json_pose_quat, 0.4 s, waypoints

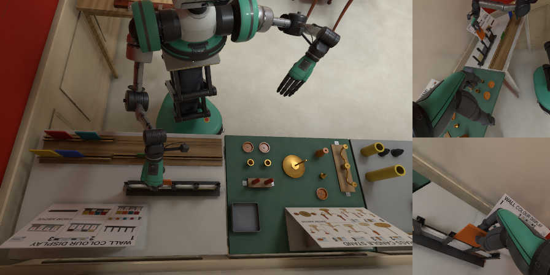R 614 -277 201, 6 -1 -100, 94 -34 6, 1, tips 14 37 124, 24 52 126, 7 54 125, -10 42 56, -22 41 51. L 347 333 307, 0 -1 -100, -58 81 -1, 90, tips 15 6 125, 21 -99 125, 4 -99 125, -12 -100 122, -28 -100 105. Base. Camera 774 -224 1083, -31 18 -93, 26 96 10
{"right": {"position": [0.614, -0.277, 0.201], "rotation": [0.022, 0.818, 0.575, 0.021], "gripper": 0.001, "thumb": [0.014, 0.037, 0.124], "index": [0.024, 0.052, 0.126], "middle": [0.007, 0.054, 0.125], "ring": [-0.010, 0.042, 0.056], "little": [-0.022, 0.041, 0.051]}, "left": {"position": [0.347, 0.333, 0.307], "rotation": [0.001, 0.306, -0.952, 0.004], "gripper": 0.090, "thumb": [0.015, 0.006, 0.125], "index": [0.021, -0.099, 0.125], "middle": [0.004, -0.099, 0.125], "ring": [-0.012, -0.100, 0.122], "little": [-0.028, -0.100, 0.105]}, "base": [0.000, 0.000, 0.000]}

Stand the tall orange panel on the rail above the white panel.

{"right": {"position": [0.615, -0.278, 0.179], "gripper": 0.000, "thumb": [0.017, 0.055, 0.118], "index": [0.021, 0.042, 0.122], "middle": [0.006, 0.045, 0.120], "ring": [-0.010, 0.043, 0.056], "little": [-0.021, 0.041, 0.052]}, "left": {"position": [0.346, 0.333, 0.307], "ring": [-0.013, -0.100, 0.122]}}
